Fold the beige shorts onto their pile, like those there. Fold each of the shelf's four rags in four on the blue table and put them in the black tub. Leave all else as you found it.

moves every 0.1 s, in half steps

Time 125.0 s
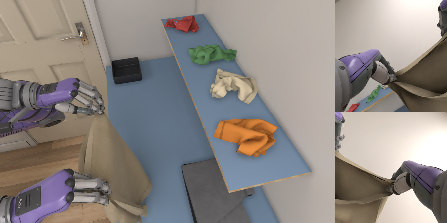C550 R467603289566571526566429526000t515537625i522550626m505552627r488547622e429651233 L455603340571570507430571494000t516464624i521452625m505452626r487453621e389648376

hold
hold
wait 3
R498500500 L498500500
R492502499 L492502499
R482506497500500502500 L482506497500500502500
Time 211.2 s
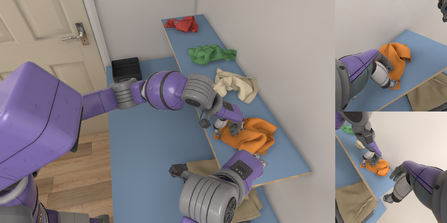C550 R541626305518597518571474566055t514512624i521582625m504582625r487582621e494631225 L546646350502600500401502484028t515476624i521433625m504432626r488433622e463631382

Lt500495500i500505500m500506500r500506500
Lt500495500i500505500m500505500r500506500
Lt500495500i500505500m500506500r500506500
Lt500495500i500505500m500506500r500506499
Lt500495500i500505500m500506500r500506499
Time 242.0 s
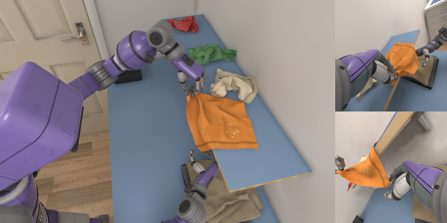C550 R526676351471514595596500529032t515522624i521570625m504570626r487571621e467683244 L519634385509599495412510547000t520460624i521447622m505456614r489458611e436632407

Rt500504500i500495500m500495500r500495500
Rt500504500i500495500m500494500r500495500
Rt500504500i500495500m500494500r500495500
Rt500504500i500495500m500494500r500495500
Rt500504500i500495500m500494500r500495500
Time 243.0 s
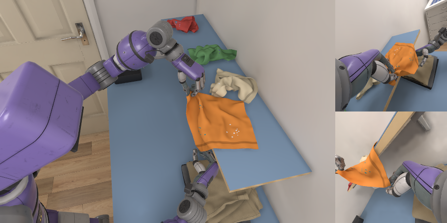C550 R526676351471514595596500529004t515534624i521555626m504552626r487555622e467683244 L519634385509599495412510547000t520460624i521447622m505456614r489458611e436632407

Rt500505500r500496500
Rt500505500
Rt499505500i500495499m500496500r500495500
Rt500506500
Rt500507499
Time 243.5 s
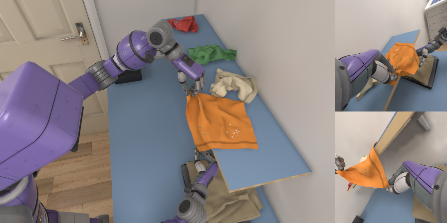C550 R526676351471514595596500529000t515538625i521550626m504548626r487549622e467683244 L519634385509599495412510547000t520460624i521447622m505456614r489458611e436632407

Rt501508498i500496499m500498499
Rt503523491i498487495m501493496
Rt505536482i497479490m501489494
Rt506541476i497474487m501488493
hold
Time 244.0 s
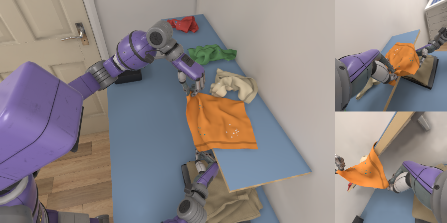C550 R526676351471514595596500529000t513544624i521548625m505547626r487547622e467683244 L519634385509599495412510547000t520460624i521447622m505456614r489458611e436632407

hold
hold
hold
Rm501487492
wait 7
R496498497498500500500
R493494495496500497500
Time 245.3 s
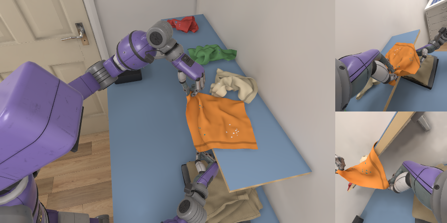C550 R526675351471515595596500529000t512546623i521548625m504547626r487547622e467683244 L519634385509599495412510547000t520460624i521447622m505456614r489458611e436632407

R489492492493500497500
R486490489490500498500
R484488489488500498500
R484486489489500496500
R484486489489500496500
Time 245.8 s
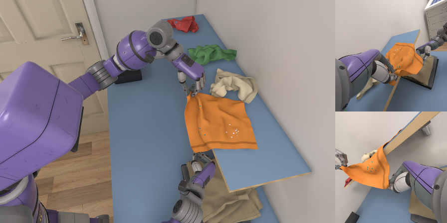C550 R522673348472524593596500529000t512546623i521548625m504547626r487547622e466683241 L519634385509599495412510547000t520460624i521447622m505456614r489458611e436632407

R484488489491500496500
R488492490492500499500
R491494494494500499500
R496496497
hold
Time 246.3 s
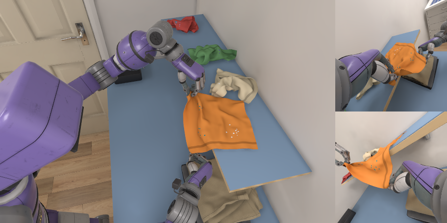C550 R520671346473531591596500529000t512546623i521548625m504548626r487547622e466683239 L519634385509599495412510547000t520460624i521447622m505456614r489458611e436632407

hold
hold
hold
R497494493494500497500 L500500498500500498500
R496486487491500496500 L498500498
R493476480487500495500 L497500495498498498500
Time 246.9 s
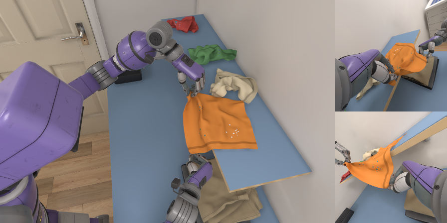C550 R519670344473534590596500529000t512546623i521547625m504548626r487547622e467683238 L519634385510599495412511547000t520460624i521447622m505456614r489458611e436632408

R492472476483500493500 L495500493
R493468474481500490500 L496500491500496500500
R493464470479500490500 L494500491498496498500e489498506
R494464468479500490500t508535479 L492500490498496498500
R493466470479500490500 L490500490
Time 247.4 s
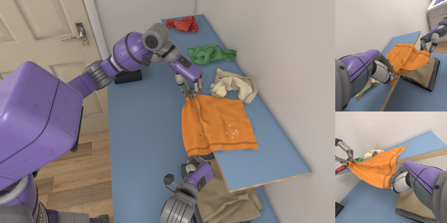C550 R518662336477551583596497529000t512546623i521547625m504548626r487547622e472677233 L518634383512599494411513543000t520460624i521447622m505456614r489458611e433633409

R495466471478500490500 L490500488498496498500
R496466469478500488500 L488500488498496498500
R496464469478500488500 L486502487498496498500
R498464469478502488500 L485504485498496498500
R497466471478502488500e531456487 L485506485498496498500
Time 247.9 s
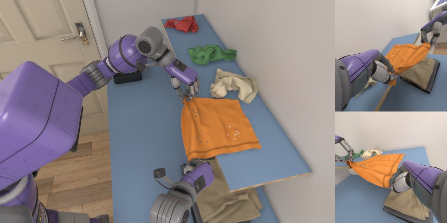C550 R517653327485569571596492528000t512546623i521547625m504548626r487547622e480668229 L514634379514599494410516540000t520460624i521447622m505456614r489458611e429634410

R498466469478502488500 L482508487498496498500
R498466469478502488500 L478506486500494498500
R498468469476502485500 L477508483500494498500
R498470469474504485500 L475512481498494498500
R498474469476506485500 L471514480498494498500
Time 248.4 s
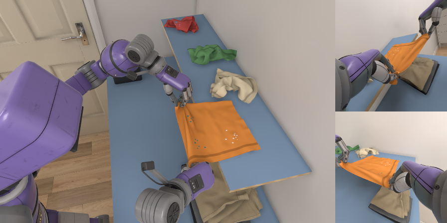C550 R516644318497584554595485528000t512547623i521547625m503548626r487547622e487656227 L508637374517598494408518535000t520460624i522447622m505456614r489458611e423636413

R495478471478506486500 L469512480498494498500
R495482475480506488500 L471512482498494498500
R495488481483506491500 L478512488498496498500
R497494485487506492500 L483510493498498498500
R500498492 L490506498
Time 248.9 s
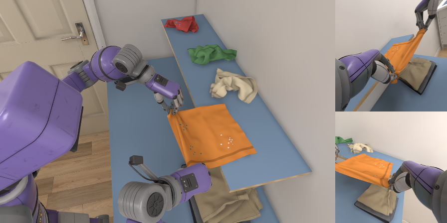C550 R516641312510592539595479525000t512547623i521547625m503548626r487547622e490649227 L502640369520598493407521531000t520460624i522446622m505456614r489458611e416636415

hold
hold
hold
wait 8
R496492499 L498492502
R490484498 L493484497
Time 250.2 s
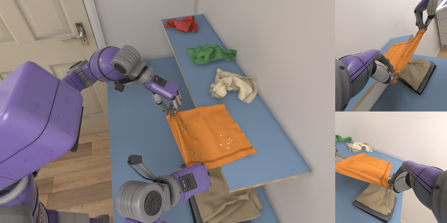C550 R515640311510592538595479525000t512547623i521547625m503548626r487547622e490648227 L501640369520598493407521531000t520460624i522446622m505456614r489458611e415636415

R488482498 L491482494
R490484498 L491484494
R494490499 L496488497
hold
hold
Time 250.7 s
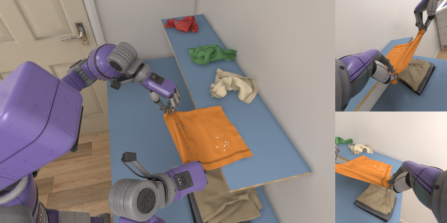C550 R513637311510592538595479525000t512547623i521547625m503548626r487547622e491646228 L499637368520598493407521531000t520460624i522446622m505457614r489458611e416635415

hold
B496501500
R500500500 B484503500
B468506500
L488496500 B456508500
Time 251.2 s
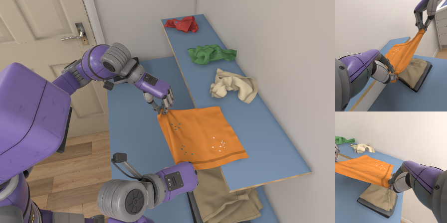C550 R505637311509592538595480525000t512547623i521547625m503548626r487547622e485646228 L491637367519598493407521531000t520460624i522446622m505457614r489458611e410635414

B450509500
B453508500
B463506500
B479504500
hold
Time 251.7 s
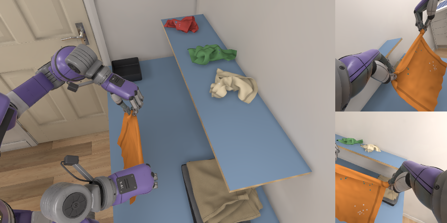C550 R483636309510592538594479525000t512547623i521547624m503548626r487547622e463646227 L469636366520598493407521531000t520460624i522446622m505457614r489458611e387635413

B502503500
B504506500
B504510500
B503515500
B503518500
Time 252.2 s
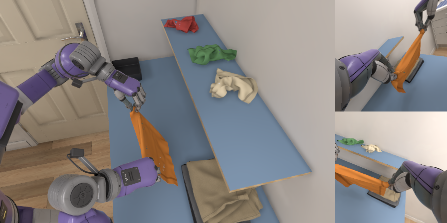C550 R485637315510592539595479525000t512547623i521547625m503548626r487547622e463646231 L471637371520598493407521531000t520460624i522446622m505457614r489458611e388635418

B504521500
B505524500
L500500502 B506526500
B507529500
B507532500
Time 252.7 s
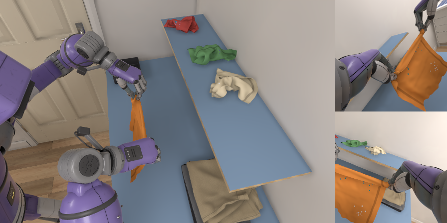C550 R485637330510592539595479525000t512547623i521547625m503548626r487547622e463646245 L471637386520598493407521531000t520460624i522446622m505457614r489458611e388635432

B508534500
B508534500
B508535499
R500500498 B509537499
B509539500
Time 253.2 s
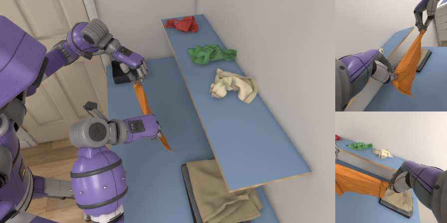C550 R484637349510592538595479525000t512547623i521547624m503548626r487547622e463646265 L471636406520598493407521531000t520460624i522446622m505457614r489458611e388635451

B509539500
B509539500
B509538500
B509537500
B508535500
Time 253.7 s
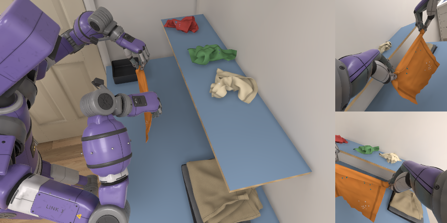C550 R484637371510592538595479525000t512547623i521547624m503548626r487547622e463646286 L471637428520598493407521531000t520460624i522446622m505457614r489458611e388635473

B508535500
B507533500
B507530500
B507527500
B506525500
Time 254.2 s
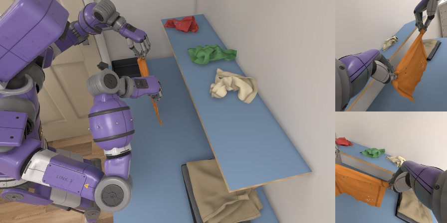C550 R484637389510592538595479525000t512547623i521547624m503548626r487547622e463646304 L471637445520598493407521531000t520460624i522446622m505457614r489458611e388635491

B505522500
B504519500
B503515500
B503512500
B502508500
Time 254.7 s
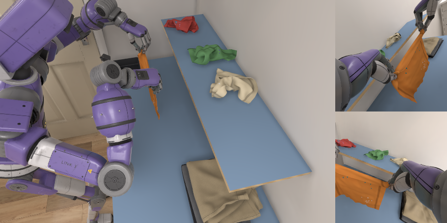C550 R484637398510592538595479525000t512547623i521547624m503548626r487547622e463646314 L471637454520598493407521531000t520460624i522446622m505457614r489458611e387635501

B501505500
hold
hold
hold
hold
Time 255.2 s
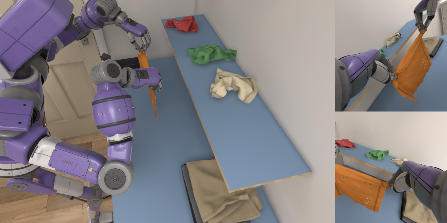C550 R484637398510592538595479525000t512547623i521547624m503548626r487547622e462646316 L471637455520598493407521531000t520460624i522446622m505457614r489458611e387635502

hold
hold
R500500500
hold
L500500500
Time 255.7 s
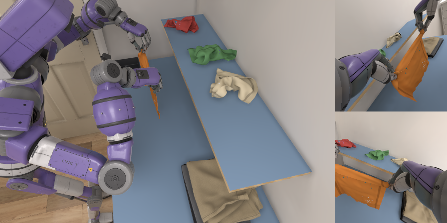C550 R484637399510592538595479525000t512547623i521547624m503548626r487547622e463646316 L471637455520598493407521531000t520460624i522446622m505457614r489458611e387635502

hold
hold
hold
hold
hold
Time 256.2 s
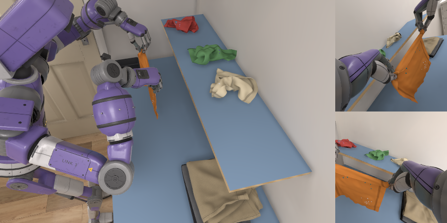C550 R484637399510592538595479525000t512547623i521547624m503548626r487547622e463646316 L471637455520598493407521531000t520460624i522446622m505457614r489458611e387635502

hold
hold
hold
hold
hold
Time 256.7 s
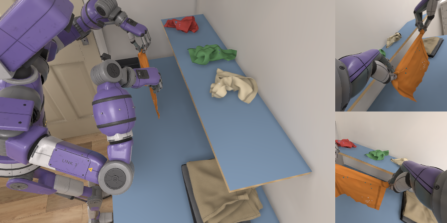C550 R484637399510592538595479525000t512547623i521547624m503548626r487547622e463646316 L471637455520598493407521531000t520460624i522446622m505457614r489458611e387635502

hold
hold
hold
hold
hold
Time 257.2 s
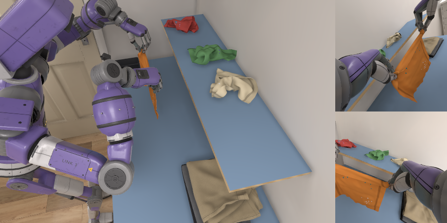C550 R484637399510592538595479525000t512547623i521547624m503548626r487547622e463646316 L471637455520598493407521531000t520460624i522446622m505457614r489458611e387635502

hold
hold
hold
hold
hold
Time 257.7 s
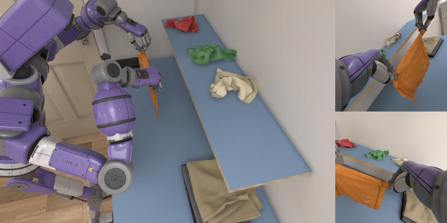C550 R484637399510592538595479525000t512547623i521547624m503548626r487547622e463646316 L471637455520598493407521531000t520460624i522446622m505457614r489458611e387635502

hold
hold
hold
hold
hold
R496508499 L496508499
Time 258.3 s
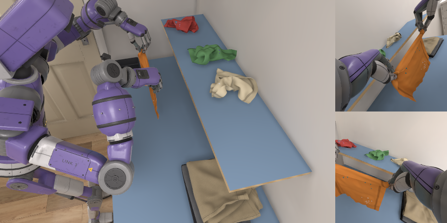C550 R484637399510592538595479525000t512547623i521547624m503548626r487547622e463646316 L471637455520598493407521531000t520460624i522446622m505457614r489458611e387635502

R492516499498500502500 L492516499500500502500
R486524497 L488524498
R484532497496500501500 L484532497502500502500
R483538495496500501500 L482538497502500502500
R483538495496500501500 L482538497502500502500
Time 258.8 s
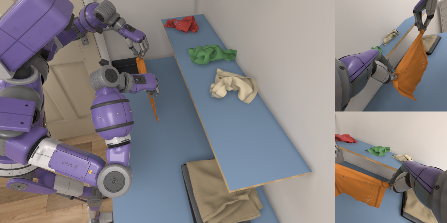C550 R481644398509593536595481525000t512547623i521547624m503548626r487547622e461650314 L467644454518598494407519531000t520460624i522446622m505457614r489458611e382636503

R484540497495500503500 L485540495501500504500
R484540497493500503500 L486542497
R484542497493500503500 L486544497502498502500
R486542497 L484542497502498502500
R488542498496502501500 L487542495501500504500
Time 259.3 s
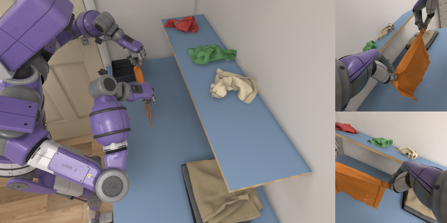C550 R476655397507594532595484526000t512547623i521547624m503548626r487547622e457656312 L463655453516599495406517530000t520460624i522446622m505457614r489458611e375637504

R488544498493502503500 L488542498
R488544498 L488544498502500502500
R490542498498500502500 L490542498
R491542496e485514483 L490542498500500502500
R491542496 L490544498
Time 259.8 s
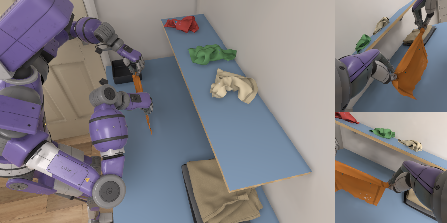C550 R473667396506596529596486526000t512547623i521547624m503548626r487547622e453661309 L460667452513599495406514531000t520460624i522446622m505457614r489458611e370637504

R493544497 L492544499
R496544499 L498542500
R510538502 L510538502
R526532505 L523534506
R535528509 L533528508
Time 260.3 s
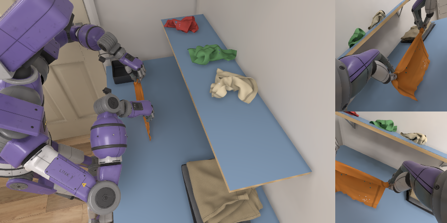C550 R475678397506596529596486526000t512547623i521547624m503548626r487547622e449665306 L461678452513599495406514531000t520460624i522446622m505457614r489458611e370641503

R537524509 L537522509
R537524509 L537524509
R535524509 L535526511
R533528508 L533528508
R533530506e500500500 L533530508
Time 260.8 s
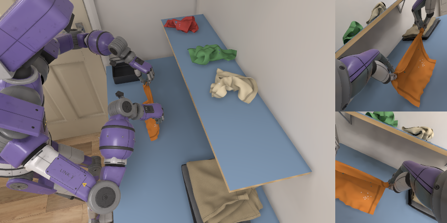C550 R484685399506596529596486526000t512547623i521547624m503548626r487547622e448667307 L471685455513599495406514531000t520460624i522446622m505457614r489458611e377649500

R531528506 L531530508
R533528508 L531530508
R531532508 L531530510
R531530508 L531530510
R531530508498500500500 L531532508
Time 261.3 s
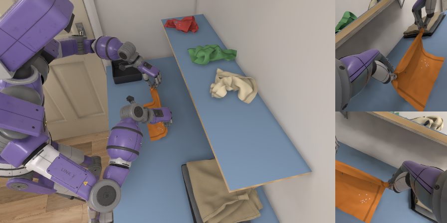C550 R493694401506596529596486526000t512547623i521547625m503548626r487547622e448668309 L480694457513599495406514531000t520460624i522446622m505457614r489458611e383655496

R531530508 L531532508502500500500
R531530508498500500500 L531530508
R531532508496500501500 L531530508502498502500
R533530508496500501500 L531532508
R531530508496502501500 L529530507
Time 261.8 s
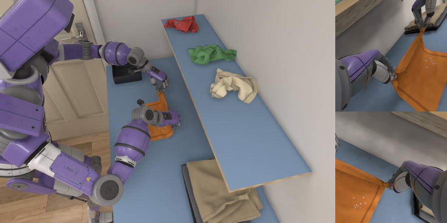C550 R502703403505597526596488527000t512547623i521547625m503548626r487547622e449669314 L488703459511599496405512530000t520460624i522447622m505457614r489458611e390660492

R529528507 L527530507502500502500
R527524507498500500500e509496516 L525528507
R522520504498500500500 L521522506
R516514503498500500500 L513514505
R507508503 L506508501
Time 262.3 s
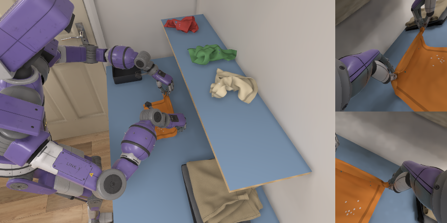C550 R508709405505597523596489526000t512547623i521547625m503548626r487547622e450669318 L494709460510599497405511530000t520460624i522447622m505457614r489458611e395663488

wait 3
R500500498
hold
R500500498
hold
R500498498
hold
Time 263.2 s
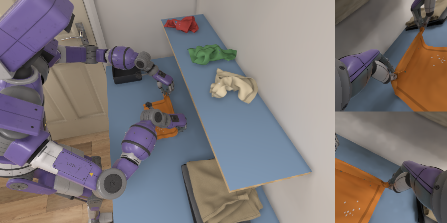C550 R508709405505597523596489526000t512547623i521547625m503548626r487547622e450669318 L495710460510599497405511530000t520460624i522447622m505457614r489458611e395663488

hold
hold
R494500499 L496500501
R488502498498500502500 L492500500500502502500e495492507
R480502496 L486500499e490490508
R476502498 L482502499500502500500
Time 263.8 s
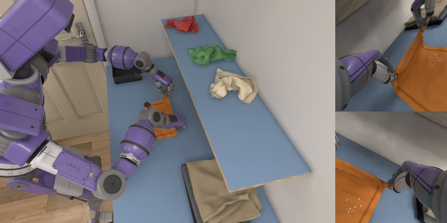C550 R506709404504597522596490526000t512547623i521547625m503548626r487547622e450669317 L493709460509599496405510531000t520460624i522447622m505457614r489458611e394662489

R474504497498500500500 L480506498502504500500
R472506497496502501500 L480506500
R472506497 L478506500500504502500
R472508497498500502500 L478506498500504502500
R472508495496500501500 L478508498500504502500
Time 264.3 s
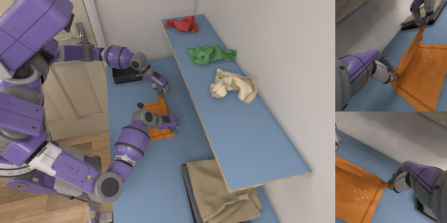C550 R498711403504598520596491526000t512547623i521547625m503548626r487547622e447672316 L487711460509600497407509534000t520460624i522447622m505457614r489458611e389661491

R472510495 L476510498500504502500
R472512497498500502500 L478512498502504502500
R474512497496500501500 L480512498502504502500
R474514497496502501500 L480514498502504502500
R474516497 L480516498500504502500
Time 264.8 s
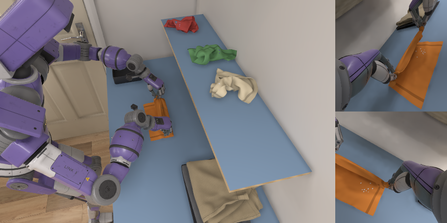C550 R490714402503598517596493525000t512547623i521547625m503548626r487547622e444674315 L481714459507600497408507538000t520460624i522447622m505457614r489458611e385661492

R476518498498500502500e495506495 L480518498500506502500
R478520496 L480518498502506502500
R480520496496502501500 L482520499502504502500
R478518498495502503500 L484518499502504502500
R478520500495502503500 L482520499500506502500
